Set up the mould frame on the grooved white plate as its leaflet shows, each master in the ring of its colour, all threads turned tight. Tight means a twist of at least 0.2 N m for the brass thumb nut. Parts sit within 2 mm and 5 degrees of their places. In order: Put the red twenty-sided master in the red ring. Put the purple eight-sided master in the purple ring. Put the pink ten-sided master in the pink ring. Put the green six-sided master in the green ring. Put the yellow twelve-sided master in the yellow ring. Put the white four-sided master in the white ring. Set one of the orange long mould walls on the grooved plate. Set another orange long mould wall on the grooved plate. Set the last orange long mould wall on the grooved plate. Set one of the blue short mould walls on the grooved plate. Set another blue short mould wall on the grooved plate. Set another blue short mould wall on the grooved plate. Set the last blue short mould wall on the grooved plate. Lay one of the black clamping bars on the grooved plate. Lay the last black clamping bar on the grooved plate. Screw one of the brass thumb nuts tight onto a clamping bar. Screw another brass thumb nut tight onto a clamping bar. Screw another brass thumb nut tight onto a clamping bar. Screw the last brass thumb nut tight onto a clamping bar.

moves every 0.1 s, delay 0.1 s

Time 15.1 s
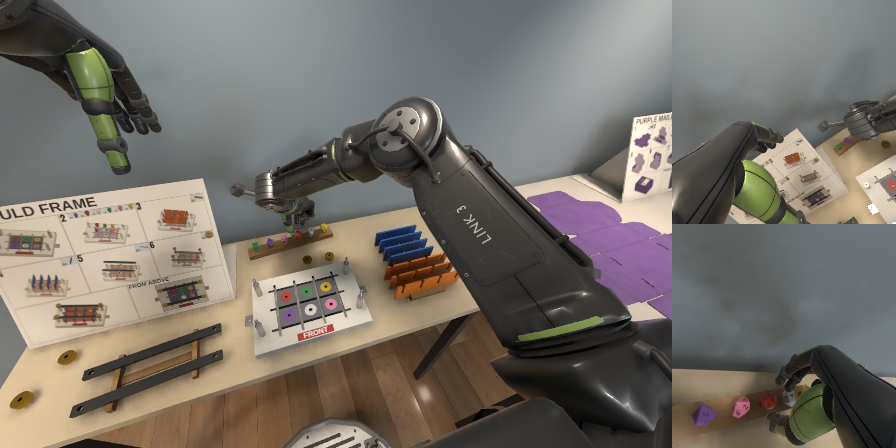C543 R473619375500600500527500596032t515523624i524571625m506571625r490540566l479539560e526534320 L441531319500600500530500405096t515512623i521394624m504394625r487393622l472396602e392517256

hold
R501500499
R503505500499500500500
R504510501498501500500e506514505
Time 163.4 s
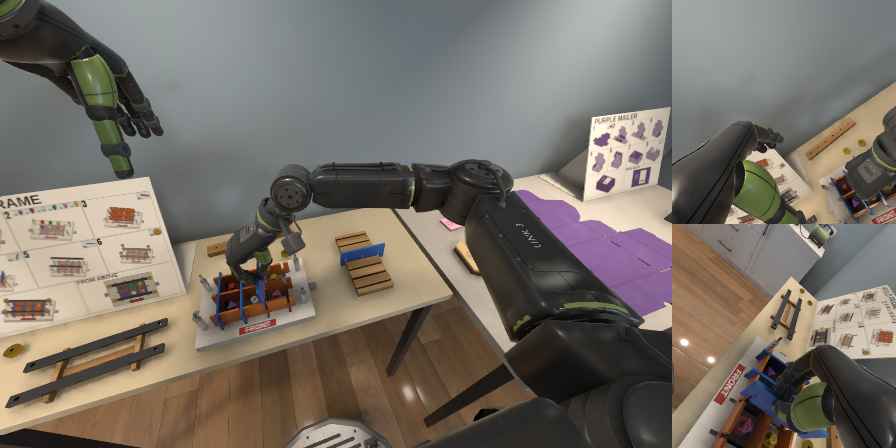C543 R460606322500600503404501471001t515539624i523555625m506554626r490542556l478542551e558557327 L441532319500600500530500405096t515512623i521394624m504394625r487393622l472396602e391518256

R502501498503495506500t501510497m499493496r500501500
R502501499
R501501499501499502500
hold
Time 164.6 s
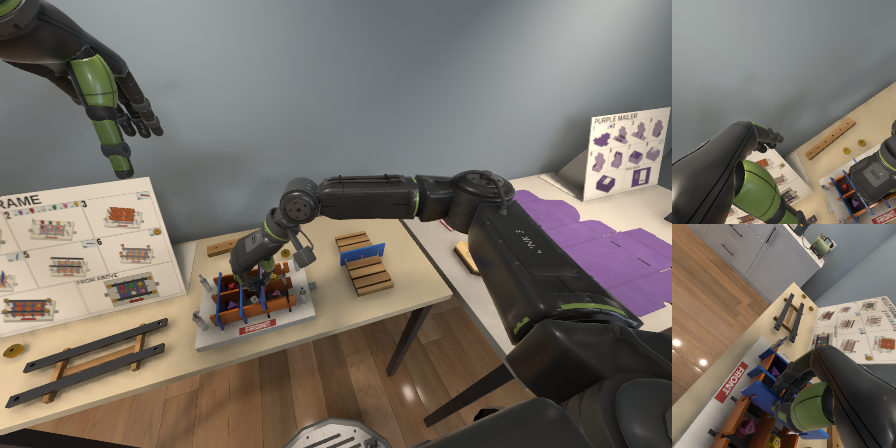C543 R460611321493600505406495467001t515538624i523555625m505553625r490543556l478542551e560562327 L441532319500600500530500405096t515512623i521394624m504394625r487393622l472396602e391518256

R500505499
R501502499
R501500499
hold
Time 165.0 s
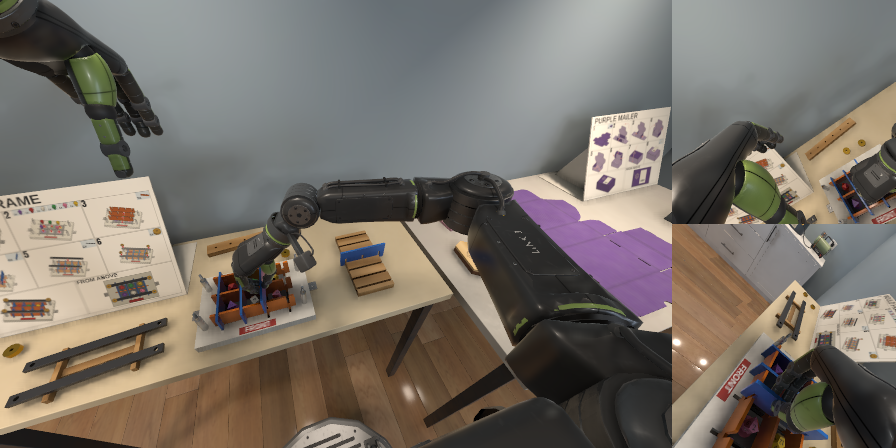C543 R460613322493600506406495467001t515538624i523555625m505553625r490543556l478542551e560562327 L441532319500600500530500405096t515512623i521394624m504394625r487393622l472396602e391517256

hold
R500499499500498498500t500510497
R499500500499497496500
R499500500
R500501499
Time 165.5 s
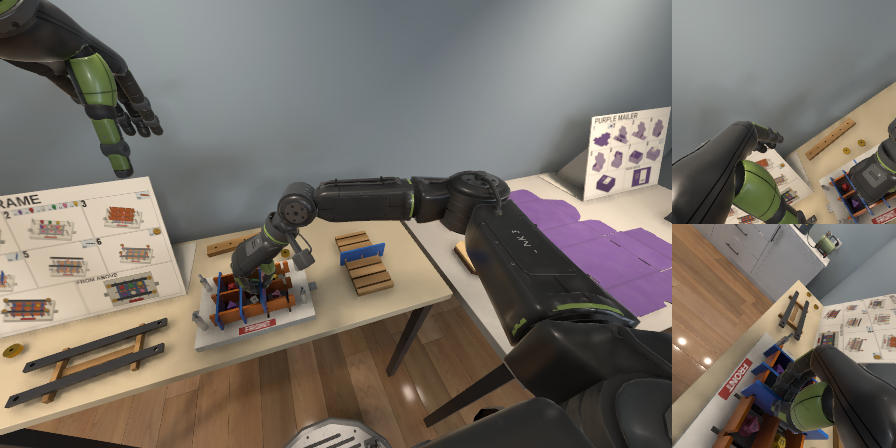C543 R460613322496600505407498465001t515538624i523555625m505553625r490543556l478542551e558562327 L441532319500600500530500405096t515512623i521394624m504394625r487393622l472396602e391517256

R501502499
R502503499
R501506499
R501508499
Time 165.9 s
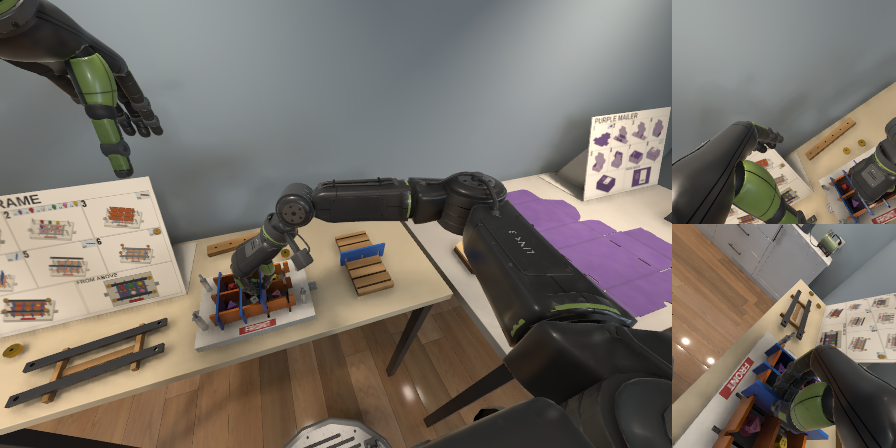C543 R460615322497600504407498464001t515538624i523555625m505553625r490543556l478542551e558563327 L441532319500600500530500405096t515512623i521394624m504394625r487393622l472396602e391517256

R501506499
R501503499
R501502499
R501503499
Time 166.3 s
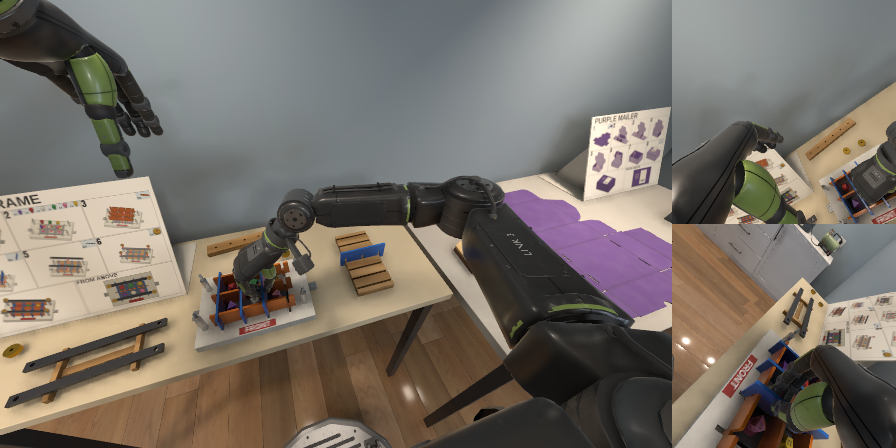C543 R460618322497600504407498464001t515538624i523554625m505553625r490543556l478542551e558564327 L441532319500600500530500405096t515512623i521394624m504394625r487393622l472396602e391517256

R501504500
R500504500499500500500
R500505500
R500505500499500500500
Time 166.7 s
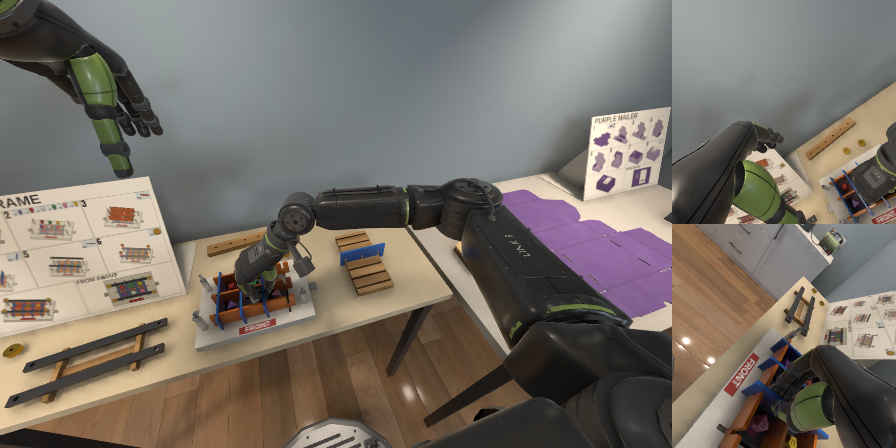C543 R460620322497600504407498464001t515538624i523555625m505553625r490543556l478542551e558566327 L441532319500600500530500405096t515512623i521394624m504394625r487393622l472396602e391517256

hold
hold
R501499499
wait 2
Rt499511496m500494497
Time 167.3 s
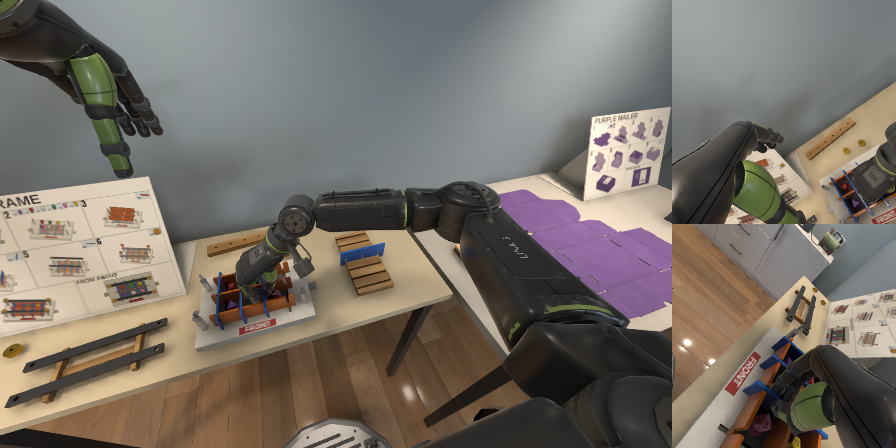C543 R460621322497600503407498464001t515538624i523554625m506553625r490543556l478542551e557567327 L441532319500600500530500405096t515512623i521394624m504394625r487393622l472396602e391517256

R501499499
R502499499
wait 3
Rt500505498i500498499m500497498
Rt500501500i500500501m500499500
Rt500498500i500502500m500502500
Rt500496500i500504500m500504500
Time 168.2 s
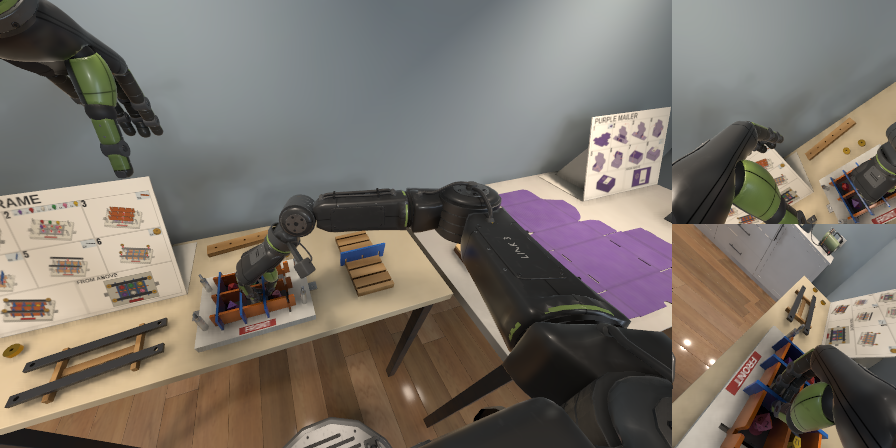C543 R460621322497600503407498464002t515537624i524556626m506554626r490543556l478542551e558567327 L441532319500600500530500405096t515512623i521394624m504394625r487393622l472396602e391517256

hold
Rm500504500r500500501l500500501
Rm500503500r500499502l501498503
Ri500501500r500498506l500499503
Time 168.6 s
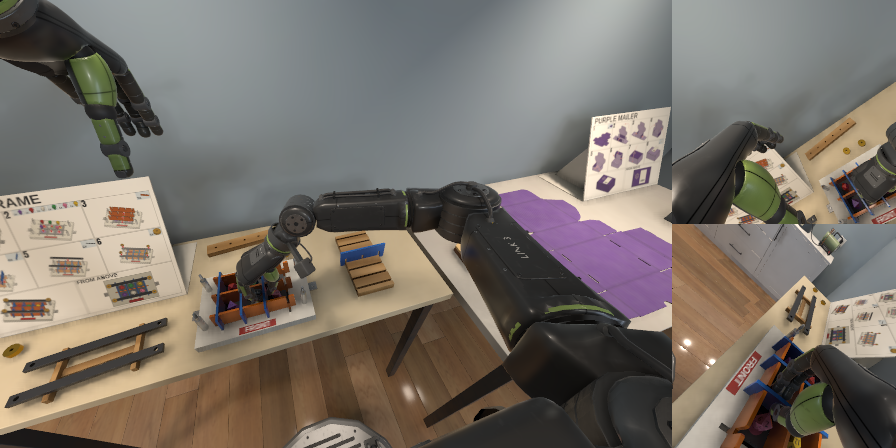C543 R460621322497600503407498464010t515534624i524559625m506559625r490543557l478542552e558567327 L441532319500600500530500405096t515512623i521394624m504394625r487393622l472396602e391517256

R500495499r500499504l501498505
R500487499l500500503
R504479501499503500500r500500502l500500503
R510474505499508500500r500500502l500500502
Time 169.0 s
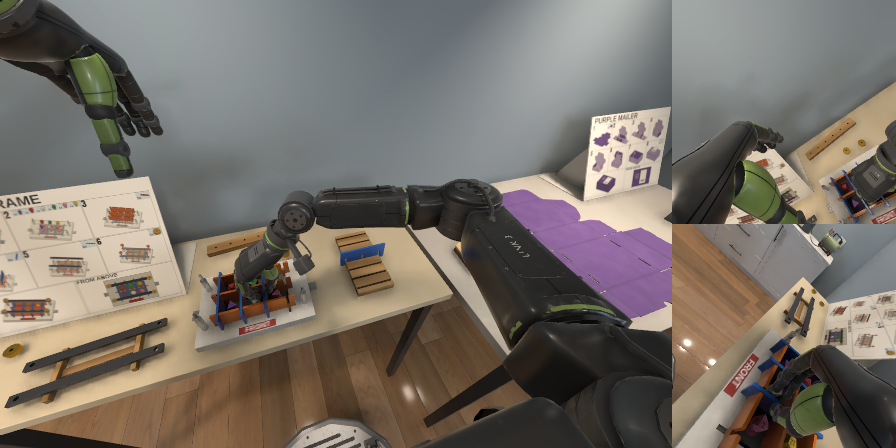C543 R460618322497600503406498465011t515534624i524560625m506560625r490541561l478540557e558566327 L441532319500600500530500405096t515512623i521394624m504394625r487393622l472396602e391517256

R516478509499513500500r500500502e519482499
R520488511499516499500r500500502l501500501
R521496513499518500500r500500502l501500501
R522499512499518500500
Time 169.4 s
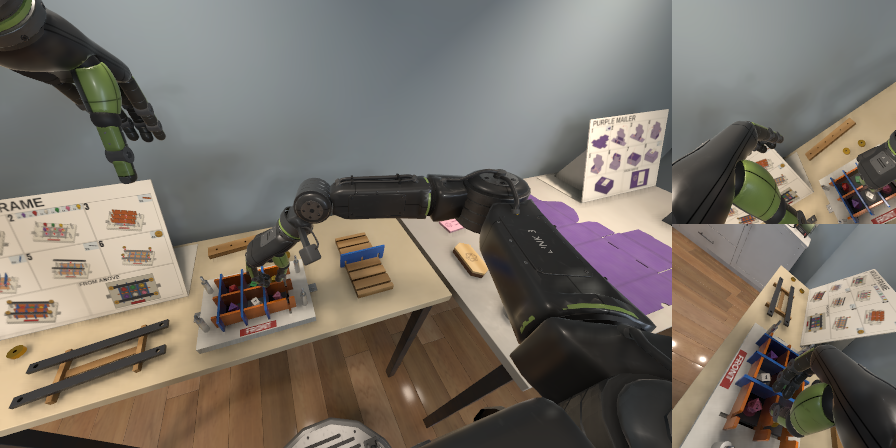C543 R466612326498600502402498482011t515534624i524560625m506560625r490541564l478540559e565561327 L441534319500600500530500405096t515512623i521394624m504394625r487393622l472396602e391518256

R522497512500518500500r500499501l500499501
R522497512500518499500r500499501
R521498512499518499500
R521498512499519500500
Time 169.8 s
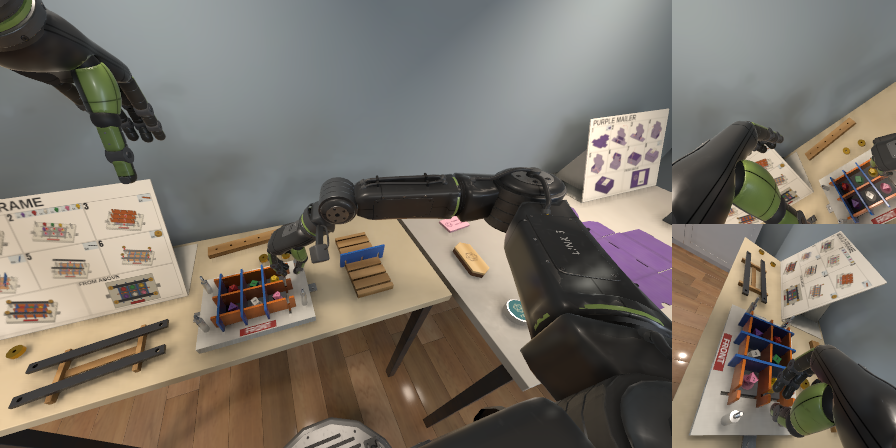C543 R477612332498600501401498513011t515534624i524560625m506560625r490540566l478539560e576559324 L441534319500600500530500405096t515512623i521394624m504394625r487393622l472396602e391518256

R522498512500519500500e519495494
R522497512500518499500e515494494
R521497512499518499500e515496494
R521497512499518500500
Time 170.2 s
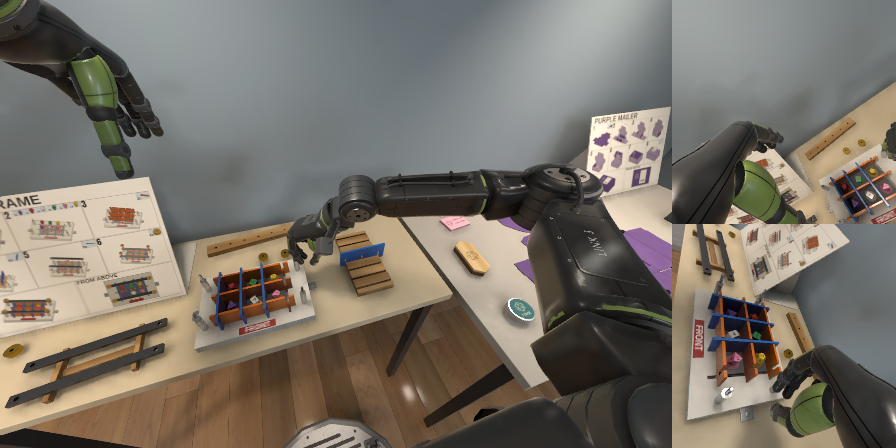C543 R486610338499600500409499541011t515534624i524560625m506560625r490540566l478539560e584555321 L441532319500600500530500405096t515512623i521394624m504394625r487393622l472396602e391518256

R521497513500518500500
R521498512500519499500
R521498512500519499500
R521497512500518499500
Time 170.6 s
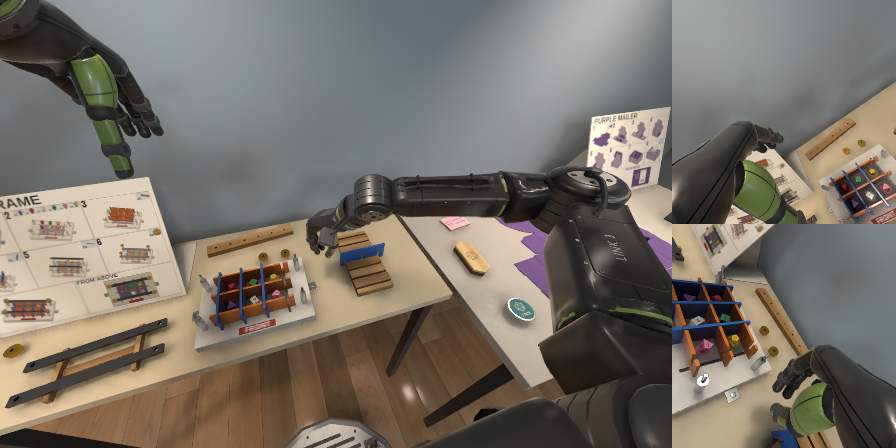C543 R495609344499600500424499565011t515534624i524560625m506560625r490540566l478539560e590555318 L441532319500600500530500405096t515512623i521394624m504394625r487393622l472396602e391518256

R521497512500518499500
R521497512500518500500
R521497512500518500500
R521497512500518499500
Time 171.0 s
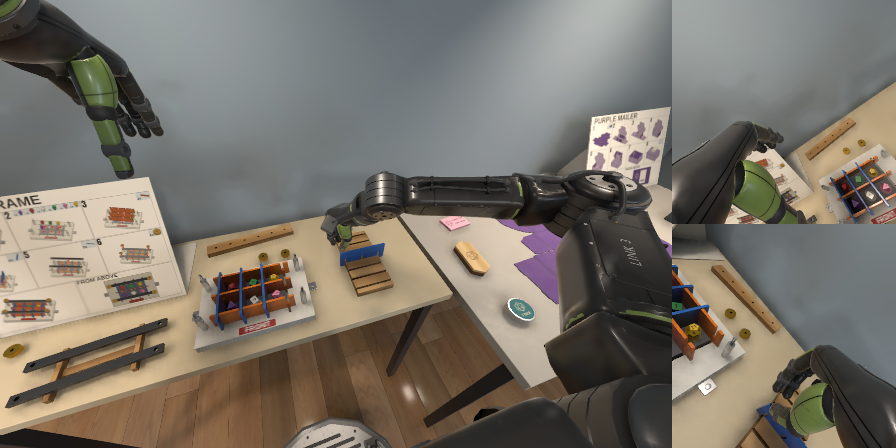C543 R505608349499600500445500583011t515534624i524560625m506560625r490540566l478539560e594555316 L441532319500600500530500405096t515512623i521394624m504394625r487393622l472396602e391518256

R520501512500518499500e503498498
R519507511500517499500e504500498
R515513508500513499500e502504500
R507517503
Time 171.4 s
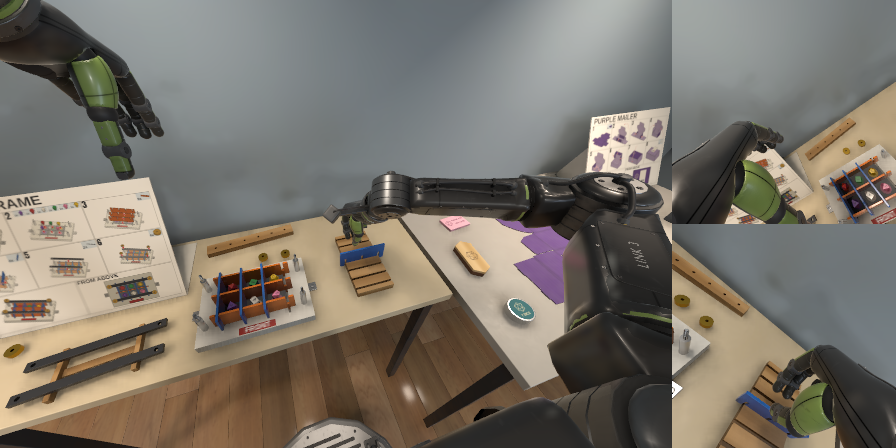C543 R513610355499600499468500595011t515534624i524560625m506560625r490540566l478539560e597555315 L440533319500600500530500405096t515512623i521394624m504394625r487393622l472396602e391518256

R502513500500501500500
hold
hold
hold
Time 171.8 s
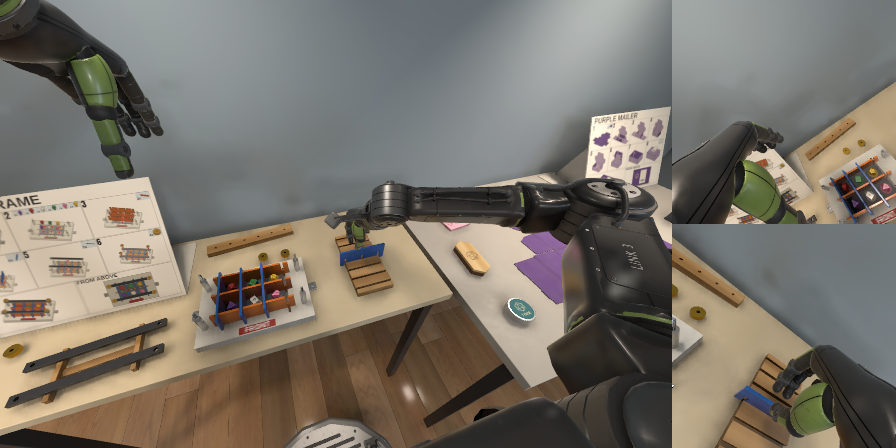C543 R515615355499600499471501596011t515534624i524560625m506560625r490540566l478539560e597557314 L441532319500600500530500405096t515512623i521394624m504394625r487393622l472396602e391518256

R499499499
R499500499
R499504499
R499509498
R499512498
R500512499
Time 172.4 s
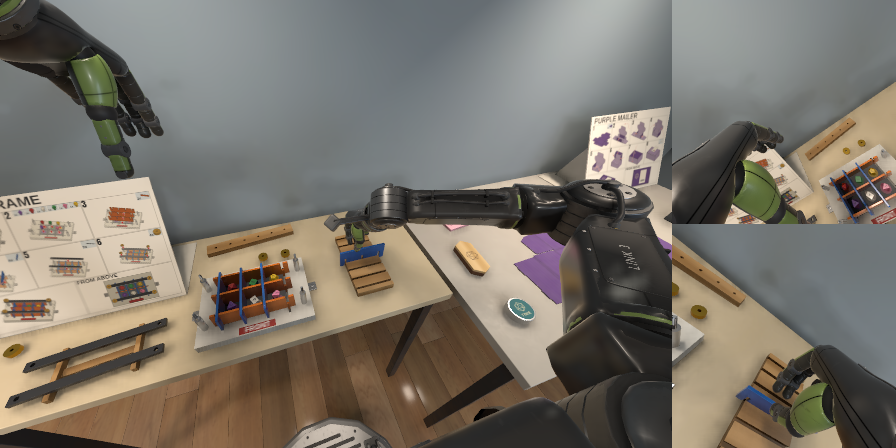C543 R514617355500600499471501596011t515534624i524560625m506560625r490540566l478539560e596559315 L441532319500600500530500405096t515512623i521394624m504394625r487393622l472396602e391518256

R500509499
R500507499
hold
R500500499
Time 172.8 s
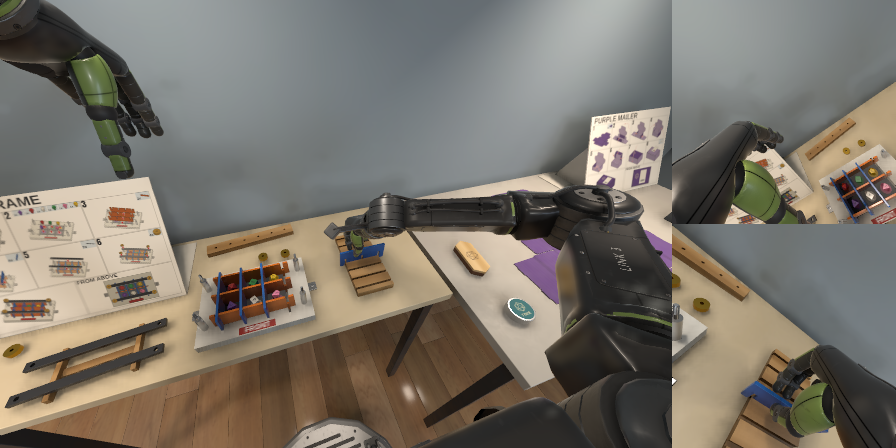C543 R514622355500600499471501596011t515534624i524560625m506560625r490540566l478539560e596561315 L441532319500600500530500405096t515512623i521394624m504394625r487393622l472396602e391518256

hold
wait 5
Rt500504500i500495500m500495500
R499500499
Rt500504500i500495500m500495500
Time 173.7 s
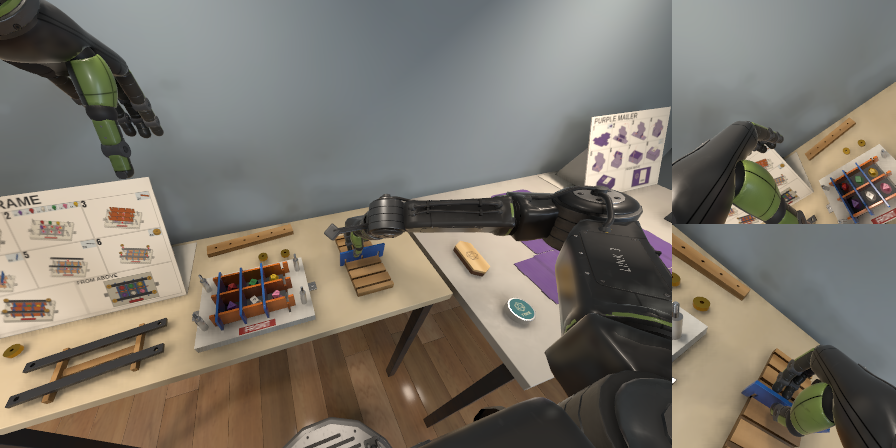C543 R514622355500600499471501596007t515536624i524558626m506558625r490540566l478539560e596561315 L441532319500600500530500405096t515512623i521394624m504394625r487393622l472396602e391518256

Rt500504500i500495500m500495500
Rt500499500m500497500
Rt501504499i499498499m500499499l501500499
Rt501510497i499498498m500498498r500500498l501501498
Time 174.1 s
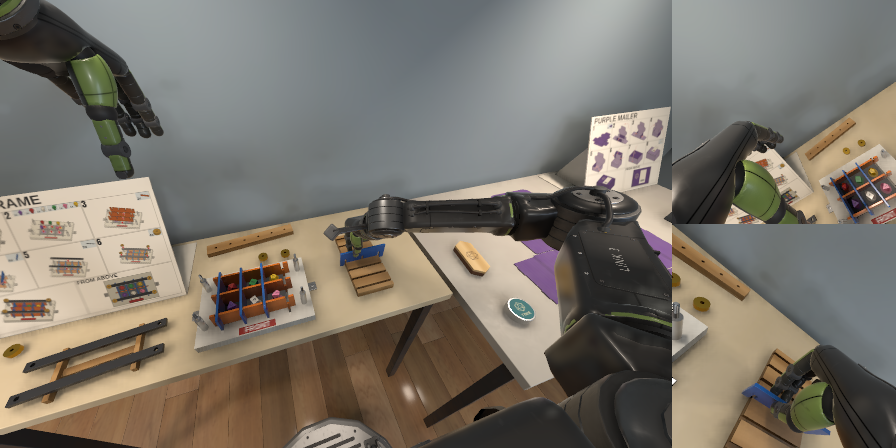C543 R514622355500600499471501596003t515536625i524553626m506554626r490540566l478539560e596561315 L441532319500600500530500405096t515512623i521394624m504394625r487393622l472396602e391518256

Rt501514495i499497498m500497497r500500497l501500497
Rt501511496m500496498r500500497l501500497
R500498499t501510496i499493498m500494497r500500497l501500497
R500494499t501510497r500500497
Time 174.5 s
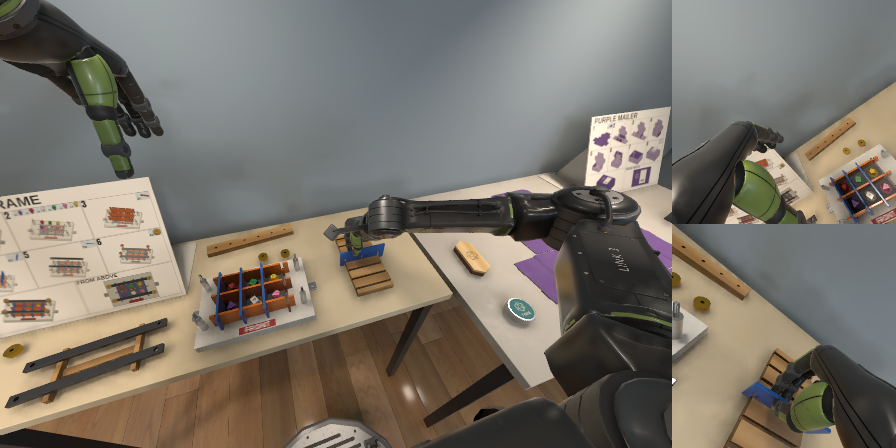C543 R514623355500600499471501596001t515539624i524555625m506555625r490540563l479539557e596561315 L441532319500600500530500405096t515512623i521394624m504394625r487393622l472396602e391518256

R500489499r500500497l500500498
R500480499
R498472498501498499500i498495498m499495498r500501497l500500498e500485501
R491472494500491500500
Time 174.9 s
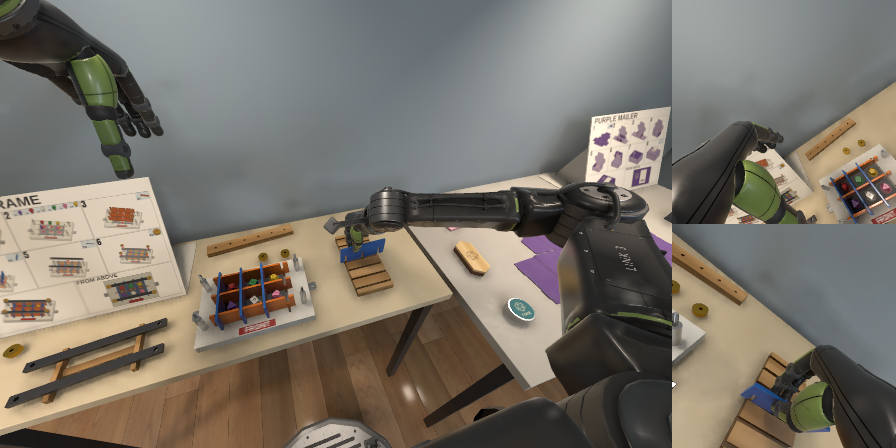C543 R514617355500600499471501596001t515538624i524553625m507554625r490540560l479539554e596559315 L441532319500600500530500405096t515512623i521394624m504394625r487393622l472396602e391518256

R485476489500485500500
R483482487500482500500r500501498l500501499
R482486487500481500500
R483488487500482500500
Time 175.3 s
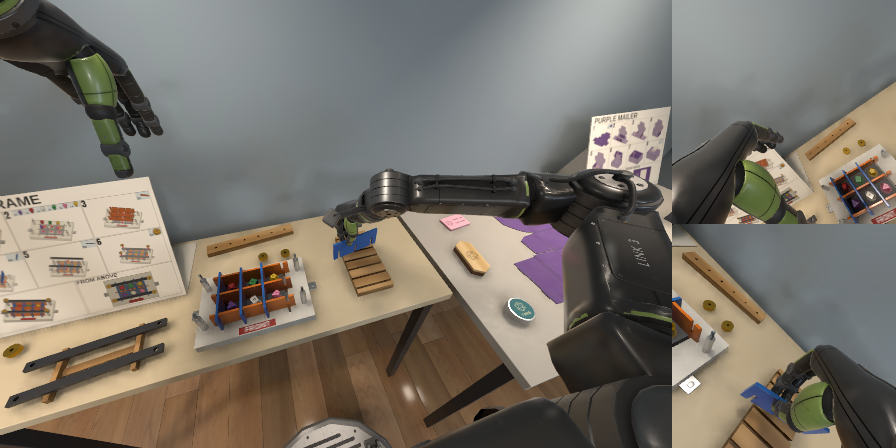C543 R508607351500600500450500586001t515539624i524554625m506554625r490541557l479540552e596554315 L441532319500600500530500405096t515512623i521394624m504394625r487393622l472396602e391517256

R483489487500482500500r499501499l500501499
R482489487500481500500
R482490487500481500500
R483491487501481500500
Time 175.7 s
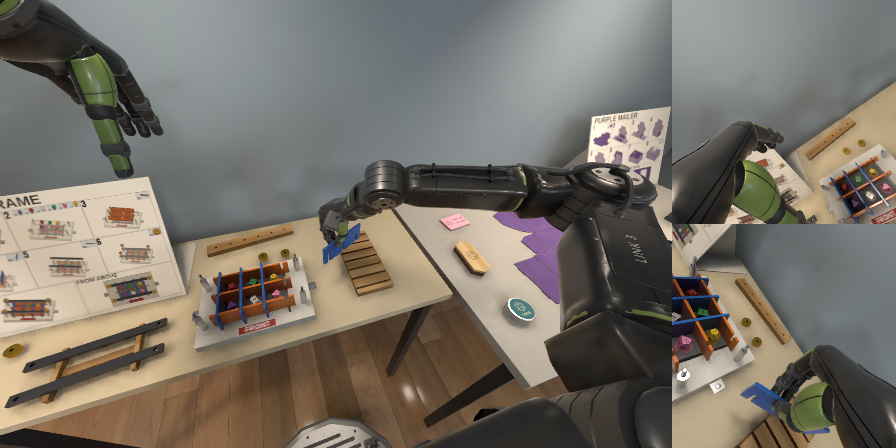C543 R500603345501600500427500569001t515539624i524554625m506554625r490542556l478541551e594553316 L441532319500600500530500405096t515512623i521394624m504394625r487393622l472396602e391518256

R483491487501482501500e492494504
R482492486500482501500
R483493486500482500500
R483495487500481500500
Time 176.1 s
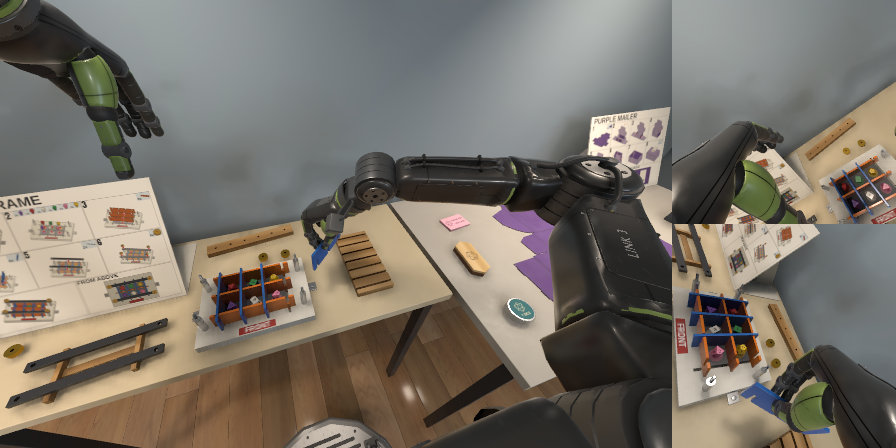C543 R492600340500600501411500545001t515539624i524554625m506554625r490542556l478541551e590551318 L441533319500600500530500405096t515512623i521394624m504394625r487393622l472396602e391518256

R483495487500481500500
R483495486500482500500
R483496486500482500500
R483497487501481500500
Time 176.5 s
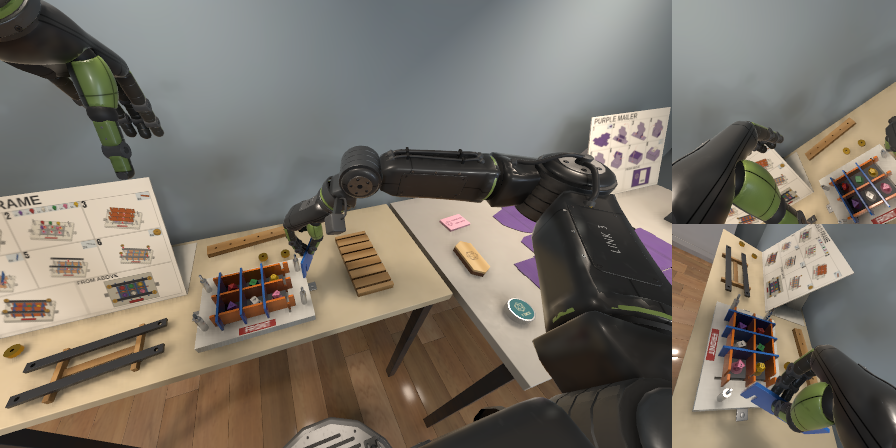C543 R485598334500600501402500518001t515539624i524554625m506554625r490542556l478541551e584551321 L441533319500600500530500405096t515512623i521394624m504394625r487393622l472396602e391518256

R483498487501481500500
R483498487500482500500
R483499487500482500500
R484506487500483500500
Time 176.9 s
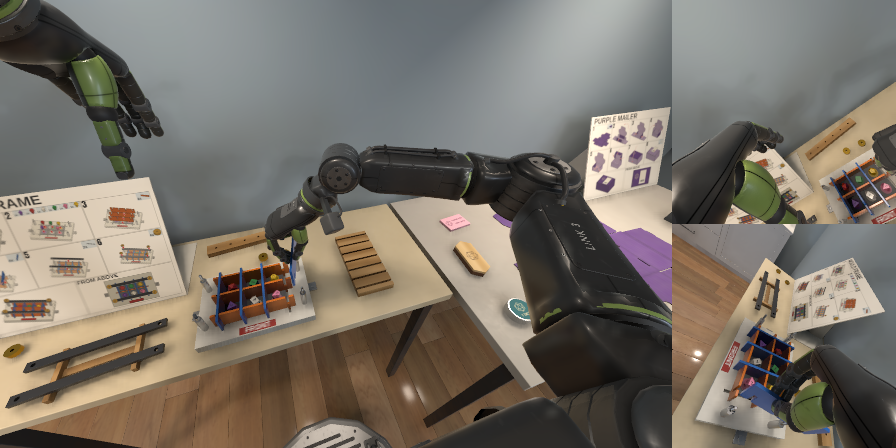C543 R477598329500600502400500490001t515539624i524554625m506554625r490542556l478541551e576553324 L441533319500600500530500405096t515512623i521394624m504394625r487393622l472396602e391518256

R486513488500485500500e482508504
R492516493501490500500
R498516497
R501510499
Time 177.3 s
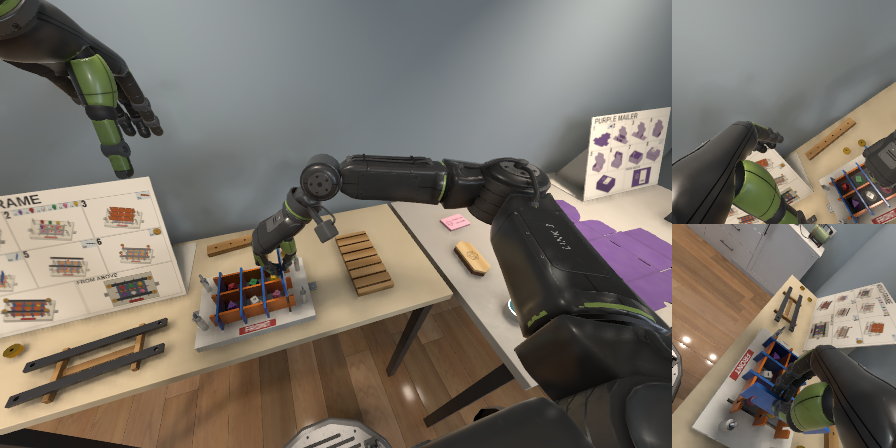C543 R472603325500600503404501471001t515539624i524554625m506554625r490542556l478541551e569556326 L441532319500600500530500405096t515512623i521394624m504394625r487393622l472396602e391518256

hold
hold
R500499499
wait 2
R501500498500501502500
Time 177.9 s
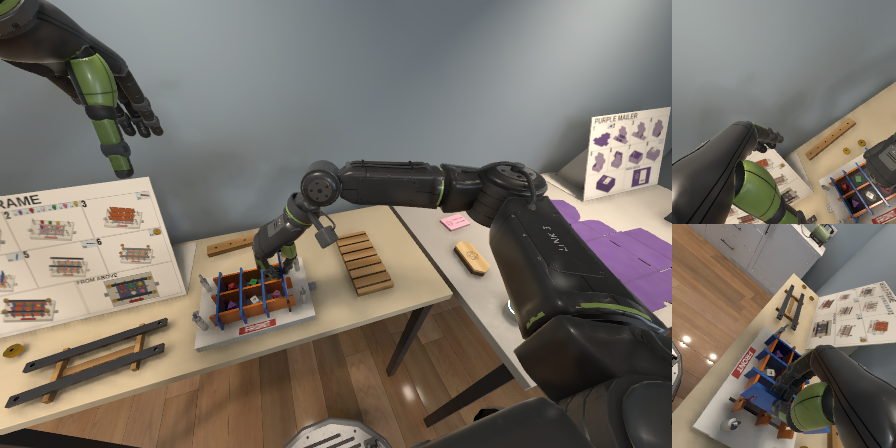C543 R472605325500600503404501472001t515539624i524554625m506554625r490542556l478541551e569557326 L441532319500600500530500405096t515512623i521394624m504394625r487393622l472396602e391518256

R501501497501501504500
R501501498
R501501499
R501501499
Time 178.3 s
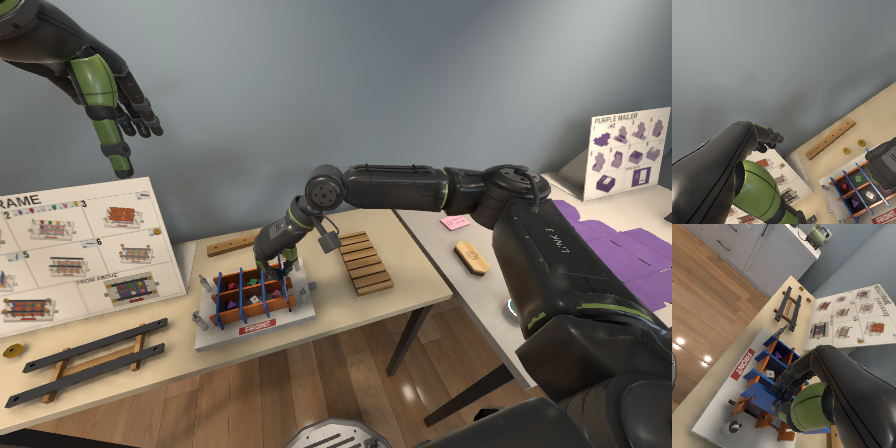C543 R472606325497600504404498472001t515539624i524554625m506554625r490542556l478541551e571559326 L441532319500600500530500405096t515512623i521394624m504394625r487393622l472396602e391518256

R501501499
R500502499
R500503499
R501503499
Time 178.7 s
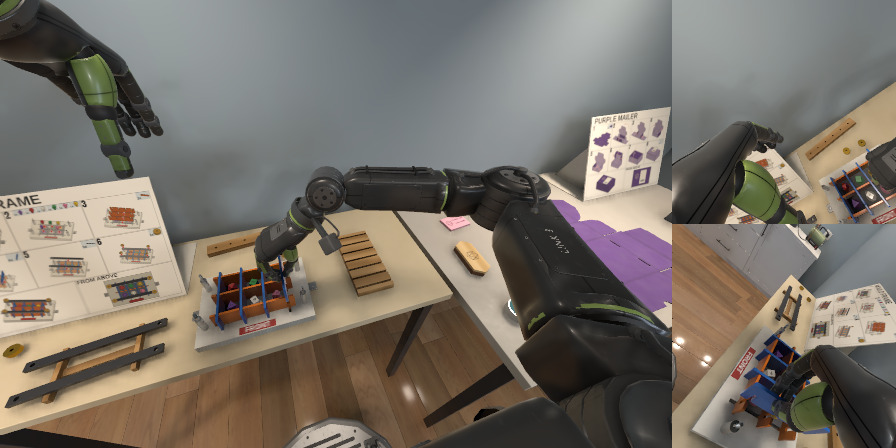C543 R472607325497600504404498473001t515539624i524554625m506554625r490542556l478541551e571559326 L441532319500600500530500405096t515512623i521394624m504394625r487393622l472396602e391518256

R501505499
R500508499
R500510499
R501509499
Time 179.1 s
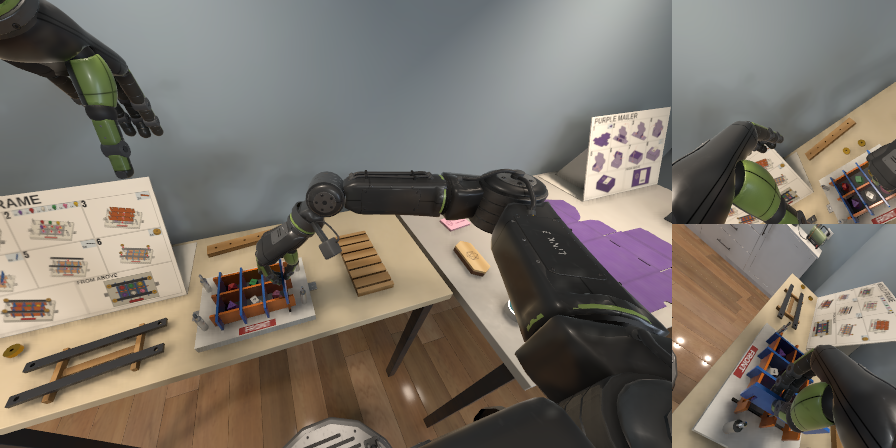C543 R472610325497600504404498472001t515539624i524554625m506554625r490542556l478541551e571561326 L441532319500600500530500405096t515512623i521394624m504394625r487393622l472396602e391518256

R501506499
hold
R500500499
hold
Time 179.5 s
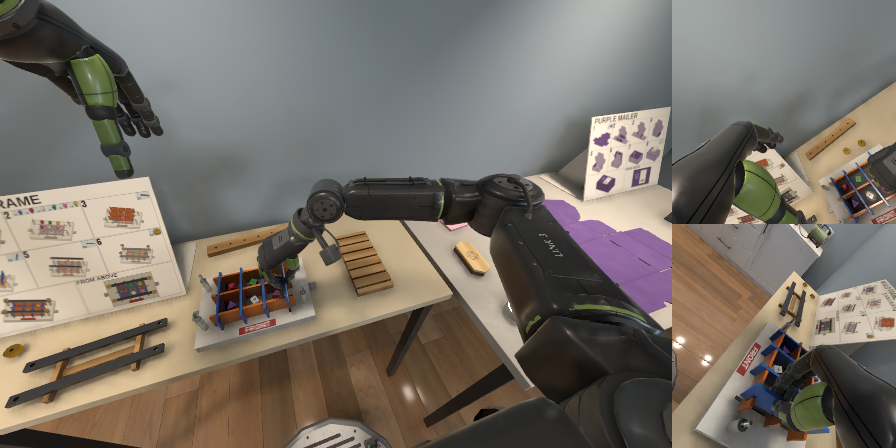C543 R472613325497600504404498472001t515539624i524554625m506554625r490542556l478541551e571562325 L441532319500600500530500405096t515512623i521394624m504394625r487393622l472396602e391518256

hold
R501499500501500501500
R501500500
R501501499500501501500
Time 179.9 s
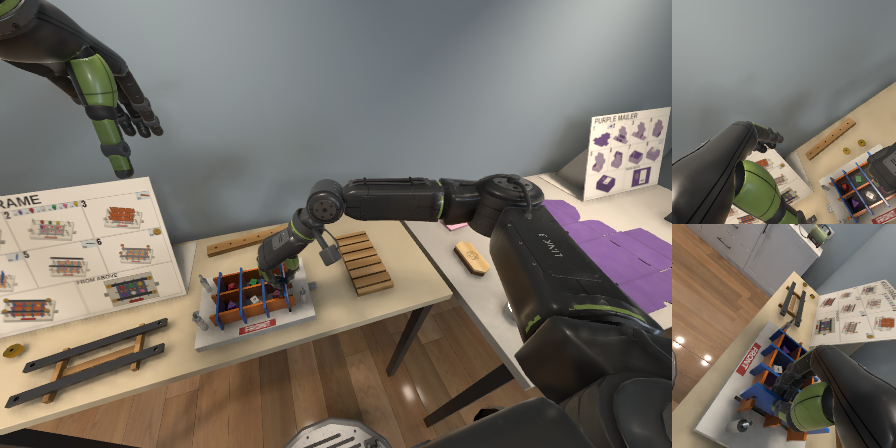C543 R472613325496600504404498472001t515539624i524554625m506554625r490542556l478541551e571563325 L441532319500600500530500405096t515512623i521394624m504394625r487393622l472396602e391518256

R500501499
R500502499
R500503499
R501506499
